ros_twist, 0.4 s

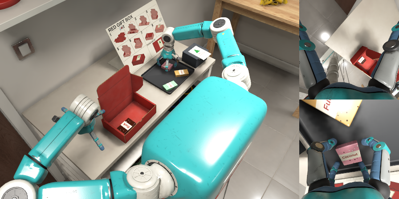R 509 -457 900, 0 2 -100, 84 54 1, 79, tips 0 -46 123, 46 0 123, 0 46 123, -46 0 123. L 385 238 1124, 37 1 -93, 93 1 37, 126, tips 0 105 99, 104 0 100, 0 -104 101, -104 0 100. Base. Camera -148 447 1901, 43 -48 -76, -76 -65 -2

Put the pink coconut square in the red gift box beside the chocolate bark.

right_twist: {linear: {x: 0.000, y: 0.000, z: 0.000}, angular: {x: 0.00, y: 0.00, z: 0.00}}
right_gripper: {position: 0.070}
right_thumb: {thumb_x: 0.000, thumb_y: 0.011, thumb_z: 0.000}
right_index: {index_x: -0.013, index_y: 0.000, index_z: 0.000}
right_middle: {middle_x: 0.000, middle_y: -0.013, middle_z: 0.000}
right_ring: {ring_x: 0.013, ring_y: 0.000, ring_z: 0.000}
left_twist: {linear: {x: 0.000, y: 0.000, z: 0.000}, angular: {x: 0.00, y: 0.00, z: 0.00}}
left_gripper: {position: 0.126}
left_thumb: {thumb_x: 0.000, thumb_y: 0.000, thumb_z: 0.000}
left_index: {index_x: 0.000, index_y: 0.000, index_z: 0.000}
left_middle: {middle_x: 0.000, middle_y: 0.000, middle_z: 0.000}
left_ring: {ring_x: 0.000, ring_y: 0.000, ring_z: 0.000}
cmd_vel: {linear: {x: 0.000, y: 0.000}, angular: {z: 0.000}}
